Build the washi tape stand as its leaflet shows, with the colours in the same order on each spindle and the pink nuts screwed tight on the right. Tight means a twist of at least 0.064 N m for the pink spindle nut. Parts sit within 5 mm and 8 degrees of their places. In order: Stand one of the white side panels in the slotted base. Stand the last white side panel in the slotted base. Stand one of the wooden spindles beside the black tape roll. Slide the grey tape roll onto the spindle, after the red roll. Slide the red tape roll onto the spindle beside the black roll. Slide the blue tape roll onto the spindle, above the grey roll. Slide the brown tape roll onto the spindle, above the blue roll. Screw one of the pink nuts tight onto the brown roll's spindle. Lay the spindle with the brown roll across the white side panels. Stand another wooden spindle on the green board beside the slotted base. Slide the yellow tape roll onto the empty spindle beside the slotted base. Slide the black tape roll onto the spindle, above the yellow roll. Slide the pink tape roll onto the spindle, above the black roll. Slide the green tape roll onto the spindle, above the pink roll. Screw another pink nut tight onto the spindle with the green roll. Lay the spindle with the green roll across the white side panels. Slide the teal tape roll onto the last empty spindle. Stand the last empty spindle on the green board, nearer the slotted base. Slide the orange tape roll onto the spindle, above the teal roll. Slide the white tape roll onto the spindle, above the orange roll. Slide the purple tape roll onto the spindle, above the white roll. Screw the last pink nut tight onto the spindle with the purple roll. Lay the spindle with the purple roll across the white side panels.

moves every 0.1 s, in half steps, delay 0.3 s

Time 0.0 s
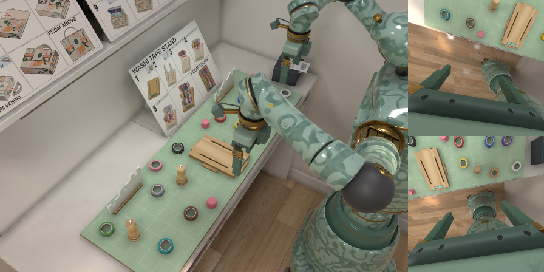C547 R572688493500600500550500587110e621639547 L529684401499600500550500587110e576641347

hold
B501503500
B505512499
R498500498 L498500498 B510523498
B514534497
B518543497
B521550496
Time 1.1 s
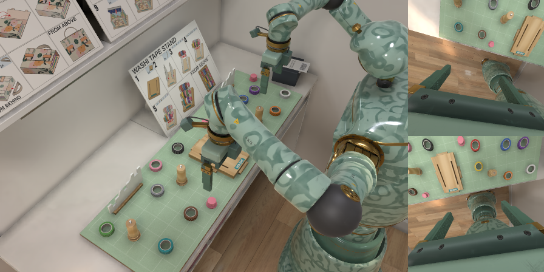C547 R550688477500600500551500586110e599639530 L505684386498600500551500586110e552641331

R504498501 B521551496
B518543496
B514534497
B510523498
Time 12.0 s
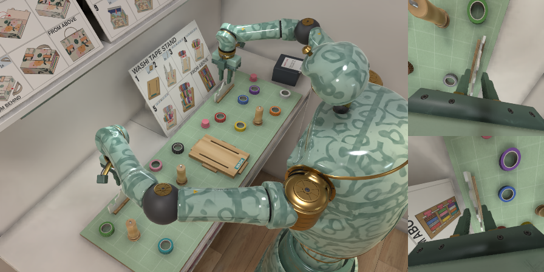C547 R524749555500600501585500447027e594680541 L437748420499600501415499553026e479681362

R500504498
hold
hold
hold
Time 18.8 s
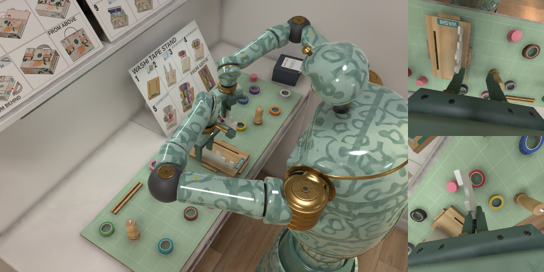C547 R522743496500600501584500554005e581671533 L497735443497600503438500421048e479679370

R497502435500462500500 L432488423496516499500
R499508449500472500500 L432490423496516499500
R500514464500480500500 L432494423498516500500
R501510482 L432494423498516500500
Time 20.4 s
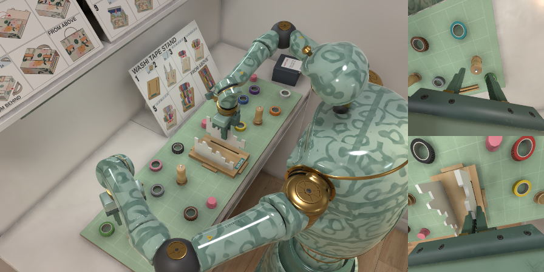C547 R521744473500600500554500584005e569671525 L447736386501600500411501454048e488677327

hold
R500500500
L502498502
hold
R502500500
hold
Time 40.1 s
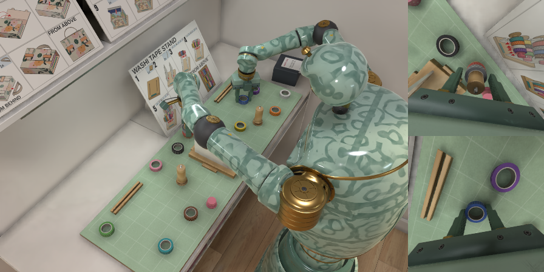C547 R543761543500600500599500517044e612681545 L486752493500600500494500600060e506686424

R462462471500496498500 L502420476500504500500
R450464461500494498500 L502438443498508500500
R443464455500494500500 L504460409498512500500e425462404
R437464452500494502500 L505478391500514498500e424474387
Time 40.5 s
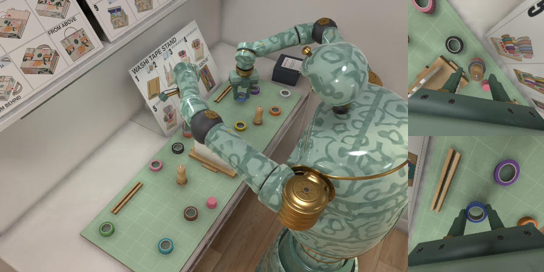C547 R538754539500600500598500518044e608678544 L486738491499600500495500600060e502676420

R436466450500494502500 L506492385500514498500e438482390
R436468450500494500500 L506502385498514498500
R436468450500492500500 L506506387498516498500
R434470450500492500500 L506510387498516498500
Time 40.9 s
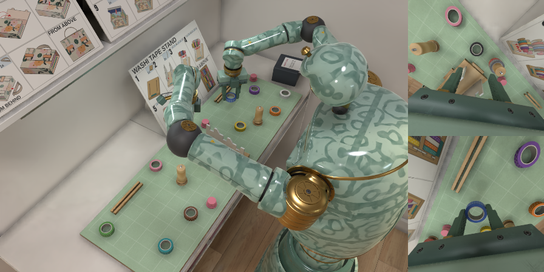C547 R525747529500600500597500523044e595675541 L487733469499600501505499600060e487669398

R434472450500494502500 L506514387498516500500
R434474448500494502500 L506520385496516499500
R434474450500492502500 L508522388496514497500
R434474450502492500500 L507524390498514498500
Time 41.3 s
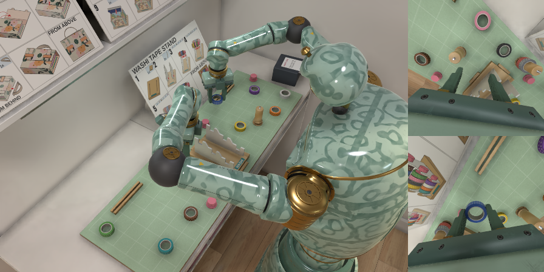C547 R511740517501600500596499528044e580672534 L488735445499600501516499599060e480668374

R434478450502494500500 L507530392498514500500
R438482450500494502500 L506536394498514500500
R443488455500494502500 L505540401498514498500
R453496465500494502500 L505540426498510498500
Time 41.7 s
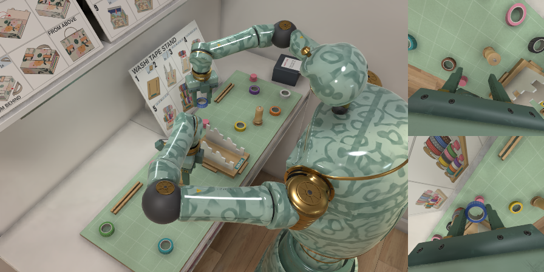C547 R496735506501600500594499533044e566670522 L489740422499600500527500596060e480670351

R464502473 L504538452498506500500
R482502489 L504524476
R496500497
L502498500500500500500
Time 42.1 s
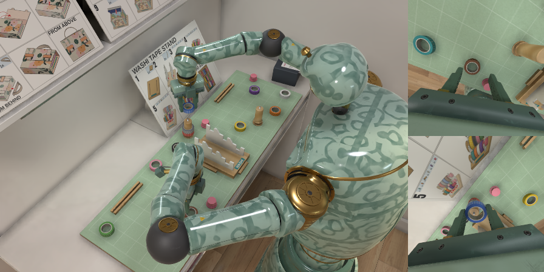C547 R485734498500600500593500537044e557671511 L490749405500600500534500594060e484675336

hold
R501500496 L500504500
R507508481 L498526500
R514518468 L500546502
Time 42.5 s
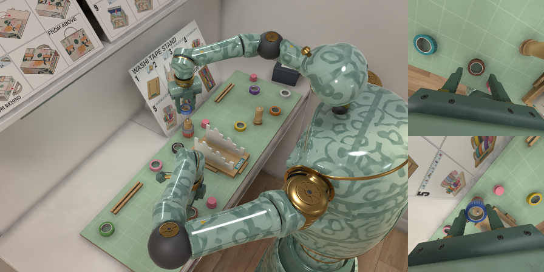C547 R485734497500600500593500537044e556671510 L490750404500600500535500594060e485675335

R510524475 L500548502
R504524489 L502538500
R503524496 L502520498
R502522498
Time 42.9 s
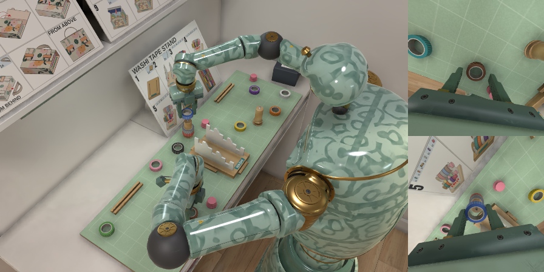C547 R486738493500600500593500537044e557673511 L490758405500600500535500594060e484679337

R502528500
R502536500 L500498500
R500536500
R500532500
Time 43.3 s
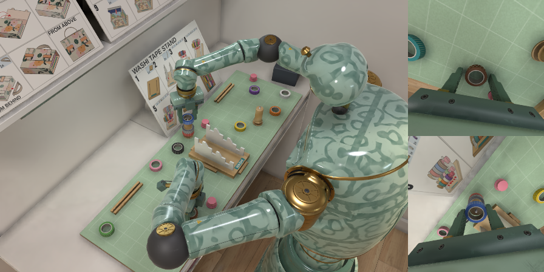C547 R487743492500600500593500537044e556676511 L490761404500600500534500594060e483680338

R502520500
hold
hold
hold
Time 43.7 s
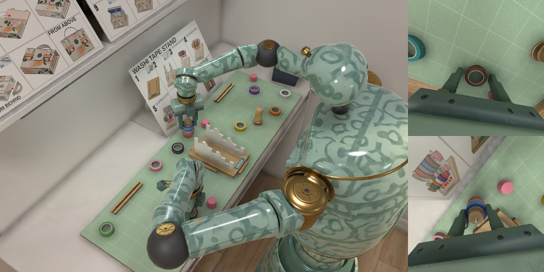C547 R487750492500600500593500537044e556680511 L490761404500600500535500594060e483680337

hold
R500500500500500500516 L500500500500500500460
L500500500500500500460
L502500500500500500460
L502498500500500500490
R502496500 L502494500500502500490
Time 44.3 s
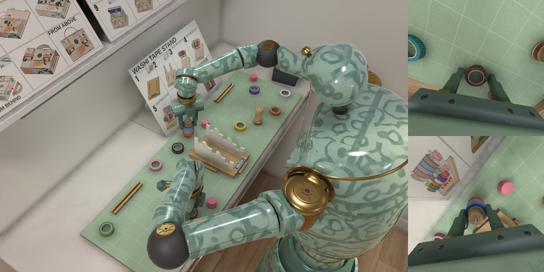C547 R487750492500600500593500537059e556680511 L490761404500600500534500594045e483680337

R502480500 L500474502502500500490
R502462500 L499452506
R505454505 L497432526500496500500
R512456512 L495424550498494500500
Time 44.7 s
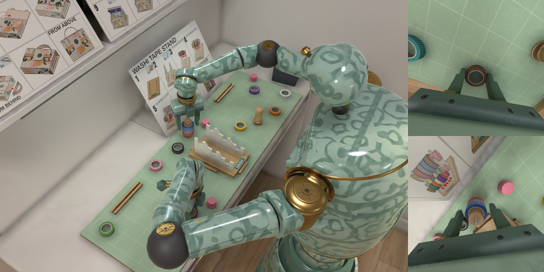C547 R487750492500600500593500537060e556679511 L490760405500600500535500594045e484679337

R522462524 L493432572498490500500
R531468534 L493444584498488500500
R541470544 L492452592500488500500
R548474553 L491460596502488500500
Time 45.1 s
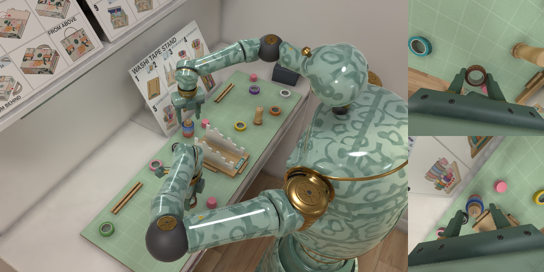C547 R488740494500600500593500537060e559673514 L489745412500600500531500595045e482672345

R552478560 L491466598502486500500
R554480562 L491472600500486500500
R554484562 L490478602502486502500
R554486562 L490480602502486502500
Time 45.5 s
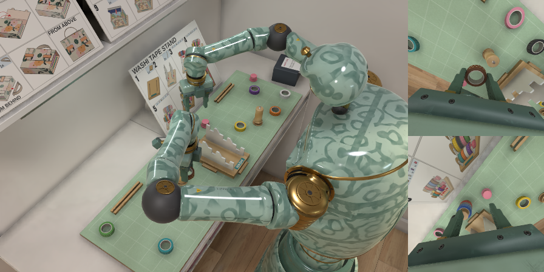C547 R497735505500600500593500537060e569669525 L487735433500600500522500598045e480668365

R554490560 L488484602502486502500
R554492560 L488488603502486502500
R551494556 L488492603502486502500
R546500551 L488496603502486502500
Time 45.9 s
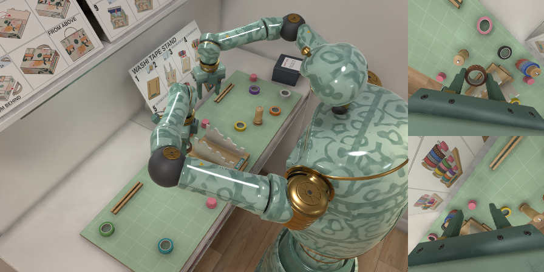C547 R509731519499600500593501537060e582666533 L484730455501600499511501599045e483666387

R536506541 L489504600502486502500
R525510529 L487512595502488502500
R514506515 L489520573502490502500
R505502505 L494526548502494502500
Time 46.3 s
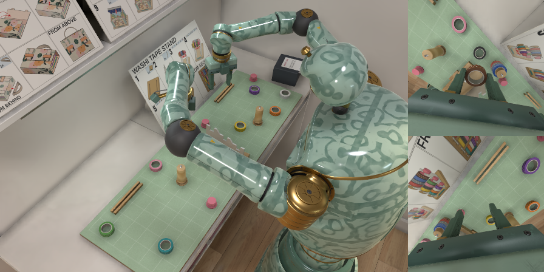C547 R519731531500600500593500537060e592666538 L482728478501600499500501600045e494669410

L494518521502496502500
R500498498 L495508505
hold
hold
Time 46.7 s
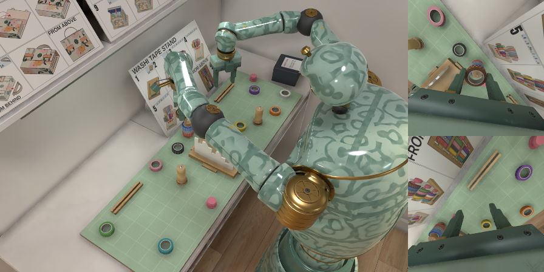C547 R521732534500600500593500537060e594667539 L481732492501600499494501600045e507676425

hold
hold
L518504499
L536512500
L530518501
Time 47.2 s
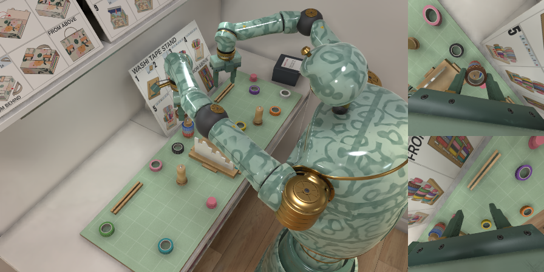C547 R521732534500600500593500537060e594667539 L480733492500600500493500600045e507676425

L514522498
L504522499
L500518500
L502518500
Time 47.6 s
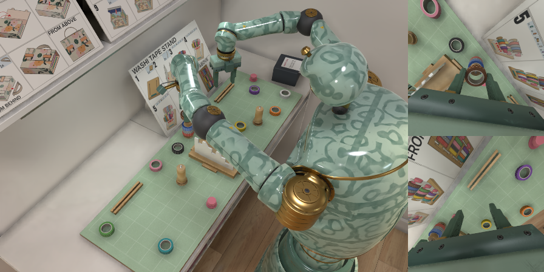C547 R522732534500600500593500537060e594667539 L485736493500600500493500600045e505677423

L502520498
L500522498
L500522498
L500514500
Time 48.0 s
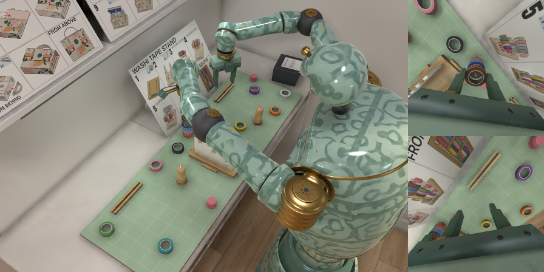C547 R521732534500600500593500537060e594667539 L486741493500600500493500600045e505679424

L500504500
hold
hold
R500498498500500500486 L500500498500500500515
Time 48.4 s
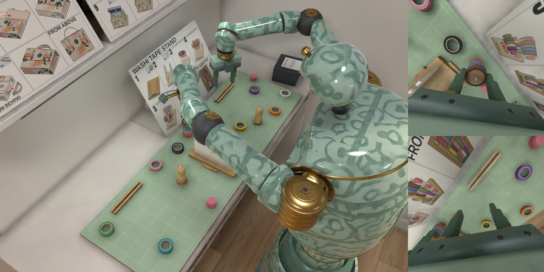C547 R521732534500600500593500537060e594667539 L485745493500600500493500600045e505681424

hold
hold
hold
R502500500 L502494500
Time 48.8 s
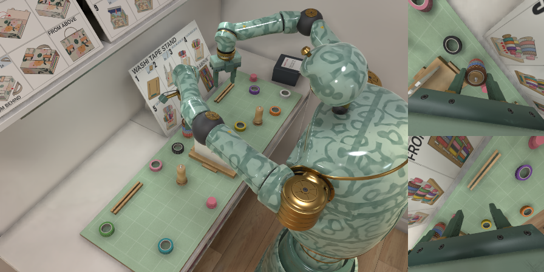C547 R521732534500600500593500537046e593667539 L485745493500600500493500600060e505681424

L502476500
L501458496
L498456475500504500500
R499498496 L496462453500508500500
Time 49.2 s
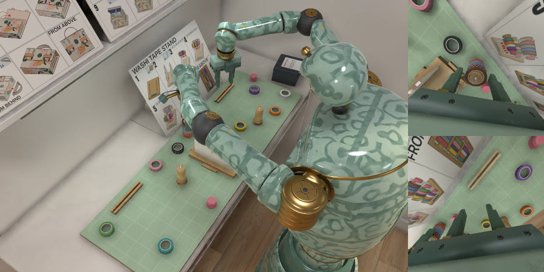C547 R521732534500600500593500537046e594667539 L485743493500600500493500600060e505680424

R489504482 L493472426500512500500
R478512466 L492480407500516498500
R467522447 L492484397500516498500
R458528436 L492488393498516500500
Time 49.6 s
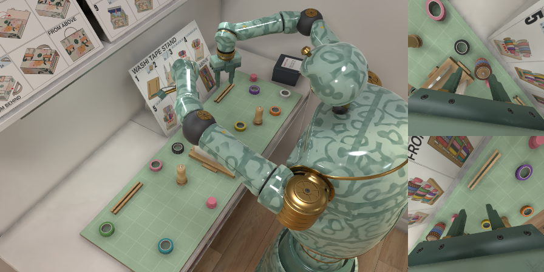C547 R521733533500600500593500537046e592667539 L485735483499600500499500600060e495672412

R455530431 L492494393498516500500
R455534431 L494496395498518498500
R458536436 L494500395498518498500
R462538440 L493506399498516498500
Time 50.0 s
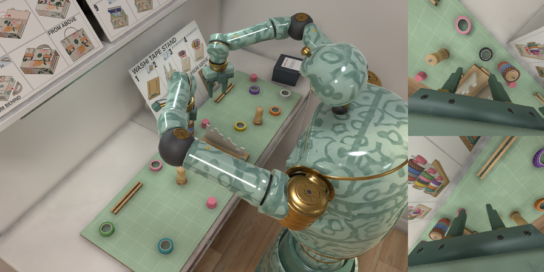C547 R512739520500600500593500537046e582670534 L483733461499600501511499599060e484667389

R473536457 L495514422498512498500
R484530475 L497518449498508500500
R494516491 L501512474
L501504492
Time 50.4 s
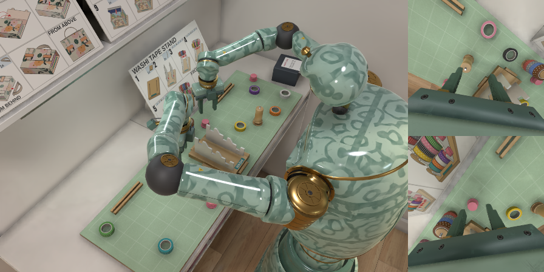C547 R504747507501600500593500537046e572675528 L481734441500600501523499597060e480667370

hold
R502500500
hold
hold
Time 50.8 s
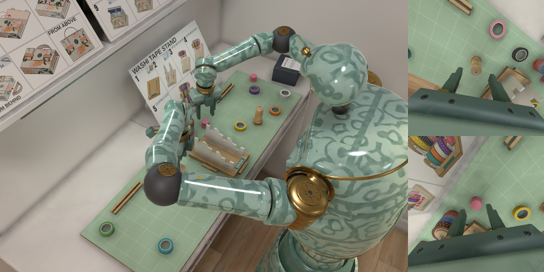C547 R503749506500600500593500537046e571677527 L481736438500600500525500597060e480667367

R500500500502510500500 L502516498
R500504498502520500500 L502534500
R502522498500524500500 L502542500
R502538500500524500500 L502542500
